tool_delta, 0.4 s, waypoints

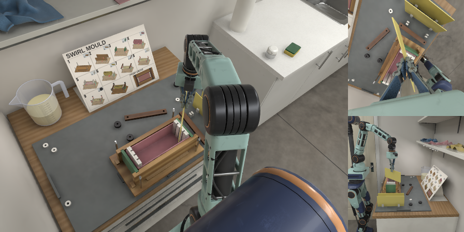R 102 776 610, -1 100 0, 99 1 -13, 2. Base. Camera 1052, 6 82 57, 100 -8 0

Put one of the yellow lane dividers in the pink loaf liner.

R446442487500500554499 B500500500
